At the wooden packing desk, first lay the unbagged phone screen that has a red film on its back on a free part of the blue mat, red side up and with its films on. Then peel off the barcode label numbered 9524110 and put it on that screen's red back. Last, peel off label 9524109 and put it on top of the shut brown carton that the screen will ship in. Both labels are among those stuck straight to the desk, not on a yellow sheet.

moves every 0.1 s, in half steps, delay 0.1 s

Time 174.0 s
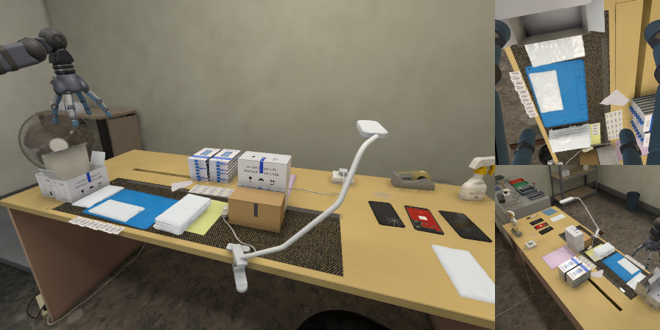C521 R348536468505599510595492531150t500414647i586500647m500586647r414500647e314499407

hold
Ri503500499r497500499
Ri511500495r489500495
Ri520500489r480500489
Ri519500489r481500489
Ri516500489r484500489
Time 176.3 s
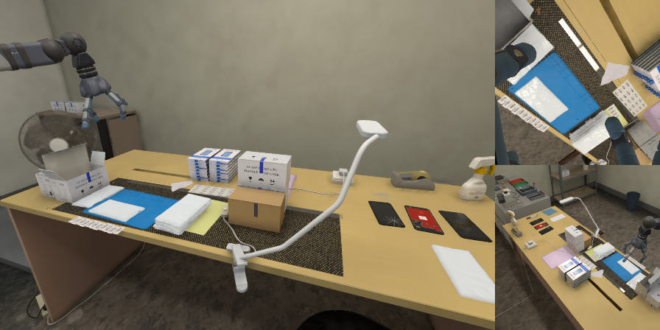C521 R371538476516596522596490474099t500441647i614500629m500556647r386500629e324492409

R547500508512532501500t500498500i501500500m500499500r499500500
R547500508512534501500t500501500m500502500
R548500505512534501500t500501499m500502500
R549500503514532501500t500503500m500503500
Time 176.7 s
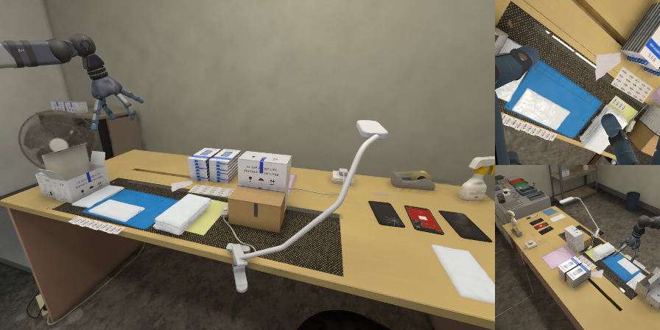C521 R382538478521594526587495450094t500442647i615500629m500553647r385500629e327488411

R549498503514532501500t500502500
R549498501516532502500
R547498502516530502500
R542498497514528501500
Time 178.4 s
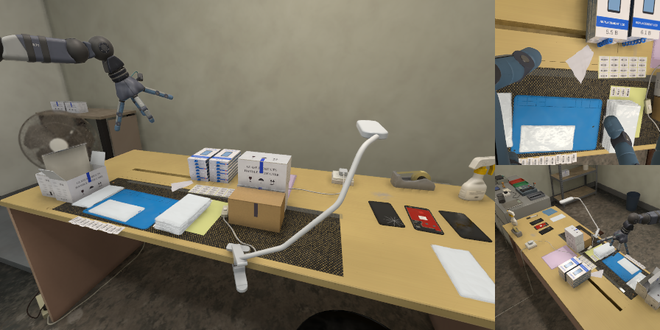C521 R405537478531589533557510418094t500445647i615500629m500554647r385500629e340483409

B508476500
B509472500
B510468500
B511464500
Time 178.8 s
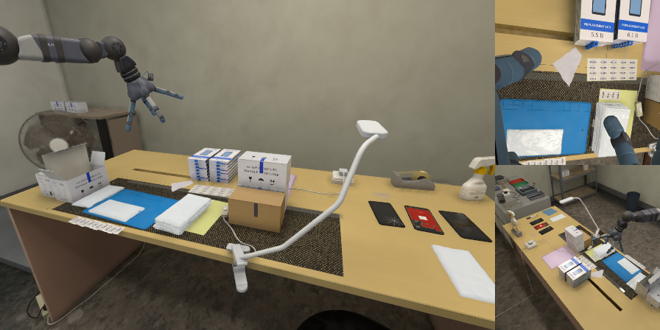C521 R417537478531589533557510418094t500445647i615500629m500554647r385500629e353483409

B512461500
B513457500
B514454500
B515451500
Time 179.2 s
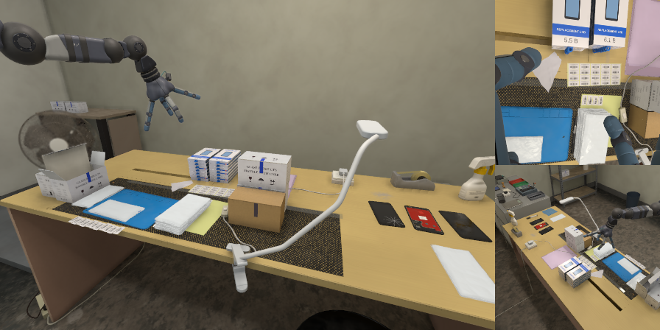C521 R436537478531589533557510418094t500445647i615500629m500554647r385500629e373483409

B516448500
B517445500
B518443500
B519441500
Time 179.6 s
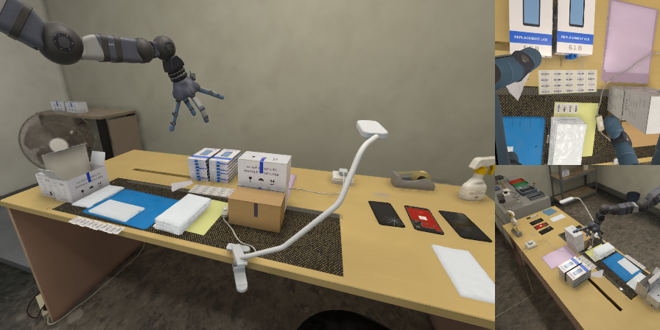C521 R460537477531589533557510418094t500445647i615500629m500554647r385500629e398483408

B519438500
B520436500
B520435500
B521433500
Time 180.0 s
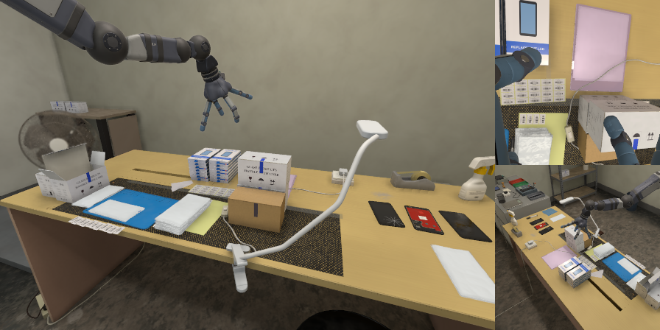C521 R489537477531589533557510418094t500445647i615500629m500554647r385500629e427483408

B521432500
B521431500
B522430500
B522429500
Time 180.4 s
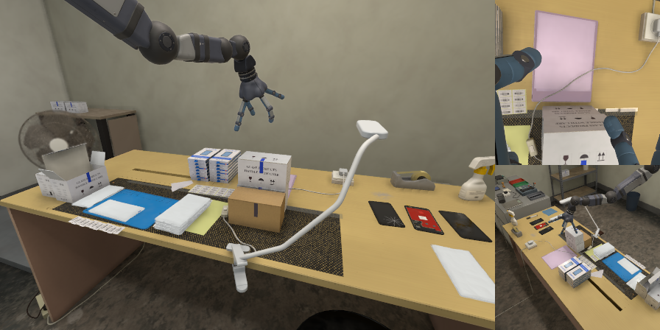C521 R521537476531589533557510418094t500445647i615500629m500554647r385500629e459483408

B522428500
B522428500
B522429500
B522429500
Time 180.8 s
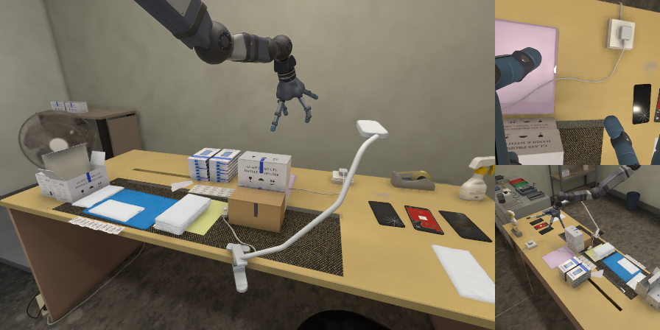C521 R554537476532589533557510418094t500445647i615500629m500554647r385500629e492483407

B522430500
B521430500
B521432500
B521433500
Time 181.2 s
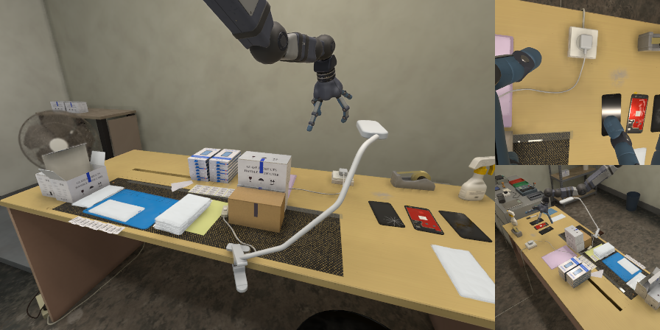C521 R587537475531589533557510418094t500445647i615500629m500554647r385500629e524483406

B521434500
B520436500
B519438500
B518440500
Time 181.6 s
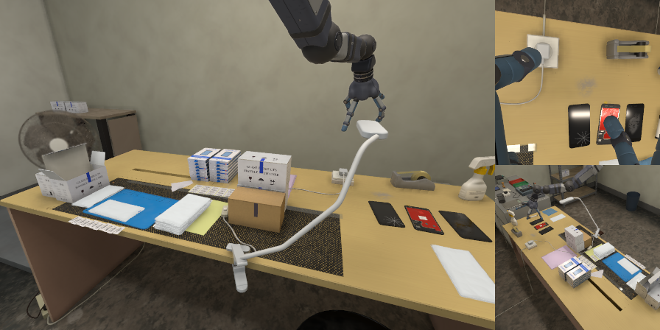C521 R617537475531589533557510418094t500445647i615500629m500554647r385500629e554483406

B518442499
B517445499
B516448500
B515451501
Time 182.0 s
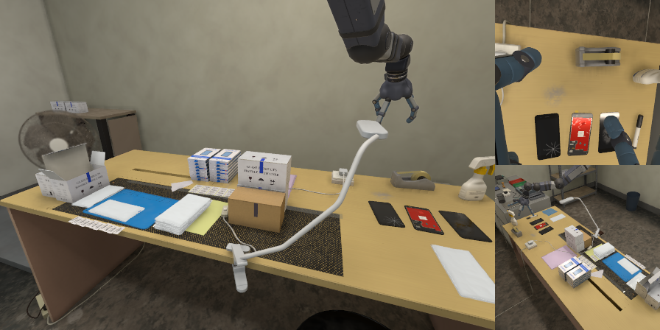C521 R643536474532589533557510418094t500445647i615500629m500554647r385500629e580483405

B514454500
B513457500
B513460500
B512464500
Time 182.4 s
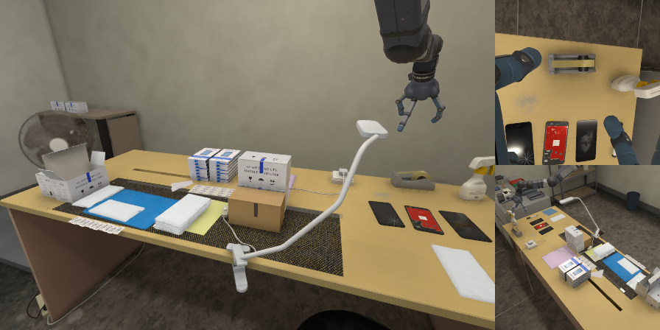C521 R664537474531589533557510418094t500445647i615500629m500554647r385500629e600483405

B510467500
B508471500
B508475500
B507479500
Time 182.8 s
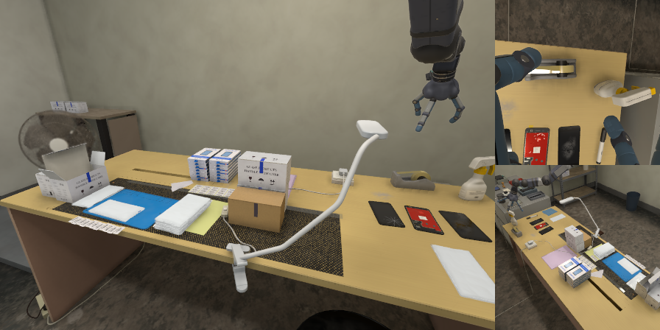C521 R679537473531589532557510418094t500445647i615500629m500554647r385500629e614483405

B505483500
B504487500
B503491500
B502495500
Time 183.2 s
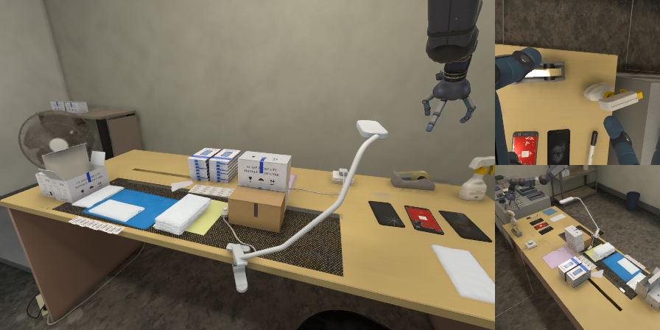C521 R686537474531589533557510418094t500445647i615500629m500554647r385500629e620483405

hold
hold
R495510493498498500500t500501500m500499500
R493522486496496501500t500505500m500495500
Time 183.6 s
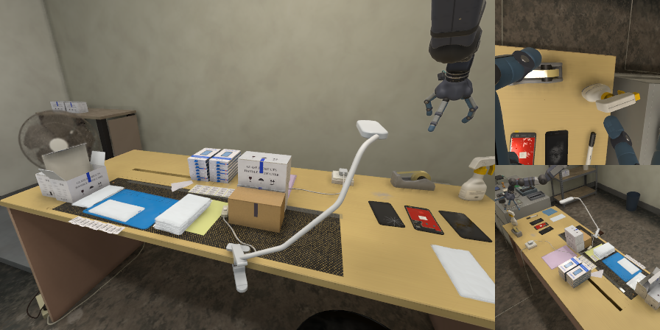C521 R687537473531589532557510419094t500445647i615500629m500554647r385500629e620484405

R485540474494492501500
R480552463489488502500t500505500m500495500
R472568451487486503500t500505499i499500501m500493499r501500501
R469576446485484501500t500513497i496500503m500481496r504500503
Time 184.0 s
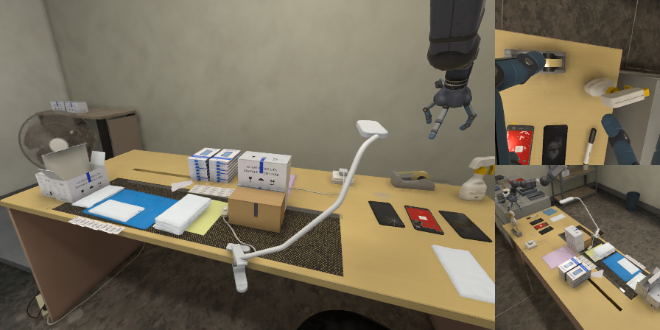C521 R683546467528592529563505422083t500450647i615500629m500549647r385500629e618490400

R464580439485482503500t500503500i499500500m500497500r501500500
R460576440485480503500t500497501i501500499m500506501r499500499
R460572438487480503500
R454572439487482505500
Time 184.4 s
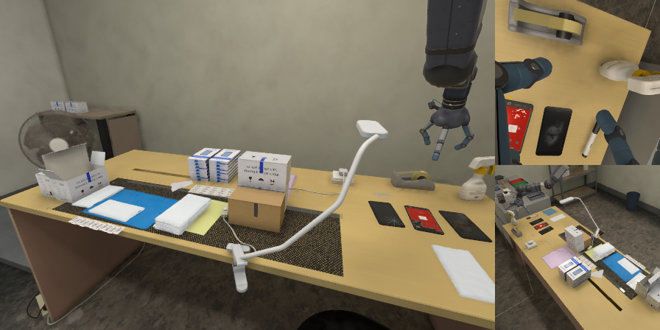C521 R675563454523595522573498432075t500454646i614500630m500545646r386500630e611500392

R455570435487482505500m500502500
R453566436487480505500t500499500
R449564433487480505500
R447560435489480506500
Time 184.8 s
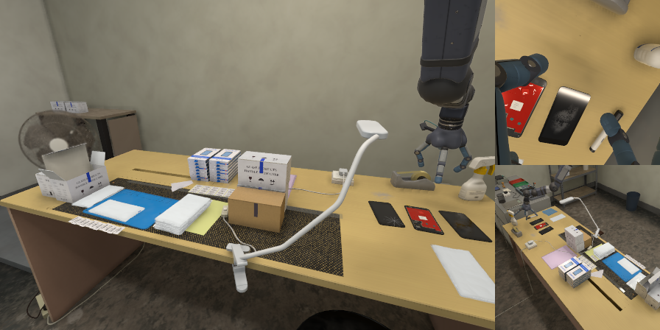C521 R664579439516597515583495444080t500452647i615500629m500548647r385500629e604508384

R445558435488482508500
R446558437488482508500
R452556446488484510500
R457556452488486510500
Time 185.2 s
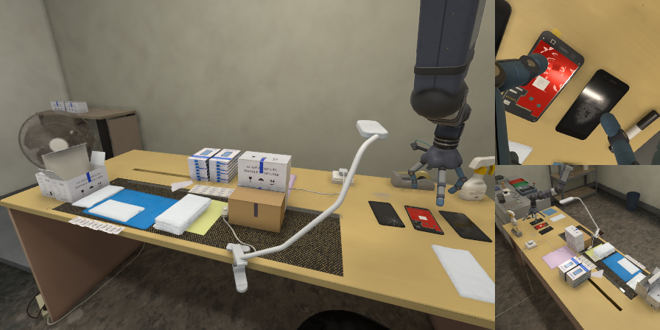C521 R652592425509599509590495457080t500452647i615500629m500548647r385500629e597513376

R469550466490490510500
R477544476492494510500
R488530489494496507500
R493520494495498505500
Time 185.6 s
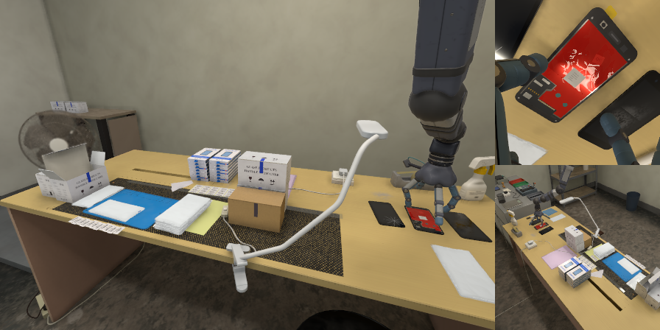C521 R645602418502600502593499463080t500452647i615500629m500548647r386500629e598512377

hold
R500502500
hold
hold
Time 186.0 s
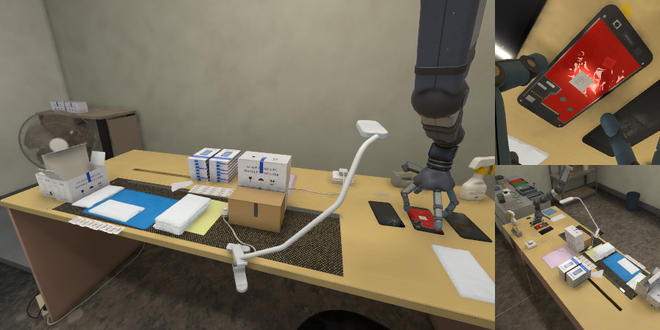C521 R645604417500600500593500464080t500452647i615500629m500548647r386500629e599511378

hold
R500504500
R500510502
R502512502500498500500
R502510500
